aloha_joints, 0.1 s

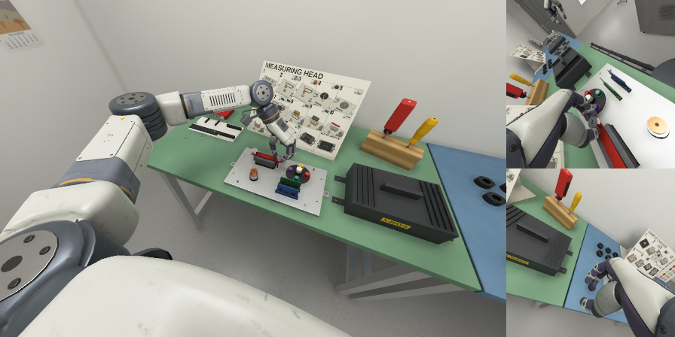R joints 123 105 -100 128 76 -82 35, 395 -455 188, 0 0 -100, 98 -21 0, 28, tips 15 26 125, 24 68 125, 7 68 125, -10 40 66, -21 40 60. L joints 86 38 -89 83 119 -68 -61, 560 111 73, 0 0 -100, 15 99 0, 17, tips 15 -31 124, 24 -63 125, 6 -62 125, -10 -42 56, -22 -42 51. Torso joints 618. Base. Head 23 49. Camera 122 31 506, 60 26 -76, 39 -92 0
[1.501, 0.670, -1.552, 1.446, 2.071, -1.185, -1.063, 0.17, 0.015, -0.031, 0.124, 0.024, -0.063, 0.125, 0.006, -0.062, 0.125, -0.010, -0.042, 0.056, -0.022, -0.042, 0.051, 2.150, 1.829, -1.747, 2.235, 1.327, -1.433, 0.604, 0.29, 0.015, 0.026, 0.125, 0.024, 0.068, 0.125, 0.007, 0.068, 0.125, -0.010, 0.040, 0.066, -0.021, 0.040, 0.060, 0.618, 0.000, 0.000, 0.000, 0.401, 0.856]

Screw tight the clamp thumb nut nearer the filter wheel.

[1.486, 0.513, -1.516, 1.210, 2.140, -1.525, -1.531, 0.02, 0.016, -0.045, 0.120, 0.022, -0.055, 0.123, 0.006, -0.056, 0.122, -0.010, -0.042, 0.056, -0.021, -0.042, 0.051, 2.151, 1.829, -1.745, 2.235, 1.329, -1.435, 0.604, 0.29, 0.015, 0.026, 0.125, 0.024, 0.068, 0.125, 0.007, 0.068, 0.125, -0.010, 0.040, 0.066, -0.021, 0.040, 0.060, 0.618, 0.000, 0.000, 0.000, 0.398, 0.856]
